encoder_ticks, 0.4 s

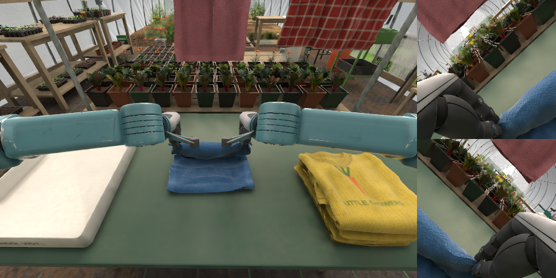R joints 102 34 -90 112 38 -81 82, 606 -105 106, 24 -1 -97, 97 0 24, 0, tips 15 38 125, 21 52 126, 4 53 126. L joints 101 33 -89 112 37 -81 83, 603 96 106, 24 -1 -97, -97 0 -24, 0, tips 16 -38 125, 22 -50 126, 3 -46 125. Torso joints 187. Base. Head 0 40. Camera 207 0 449, 77 0 -64, 0 -100 0
3208,2435,1022,3322,2478,1132,2986,0,15,38,125,21,52,126,4,53,126,3200,2422,1030,3323,2472,1121,2997,0,16,-38,125,22,-50,126,3,-46,125,187,0,0,2048,2048,2504

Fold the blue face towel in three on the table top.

3165,2465,994,3450,2356,1072,3076,0,20,74,107,19,27,114,5,41,119,3164,2442,994,3452,2357,1048,3087,0,20,-74,108,18,-27,114,6,-36,118,187,0,0,2048,2048,2504
